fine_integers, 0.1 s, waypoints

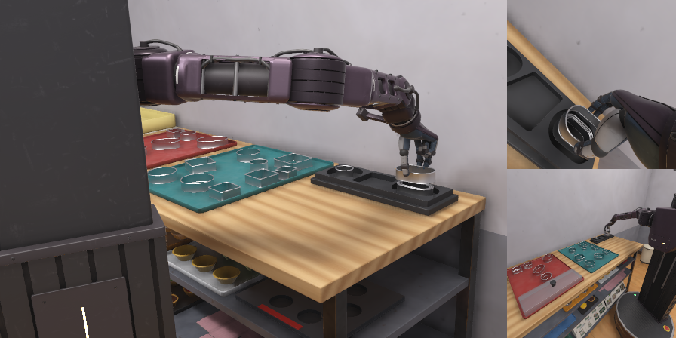R 33 -713 78, -5 -2 -100, 38 -93 0, 50, tips 13 8 105, 20 70 105, 5 70 106, -8 36 47, -18 35 43. Base. Camera -896 -33 428, 91 -30 -29, -33 -94 -5
3299,-71339,7792,30690,6014,-808,4952,1263,784,10455,2017,6997,10538,509,6994,10552,-808,3552,4688,-1838,3512,4279,0,0,0

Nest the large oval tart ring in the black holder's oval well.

3338,-71298,6818,30689,6014,-795,3556,1298,2097,10356,1912,6389,10558,557,6372,10460,-819,3477,4743,-1813,3514,4274,-49,4,-9
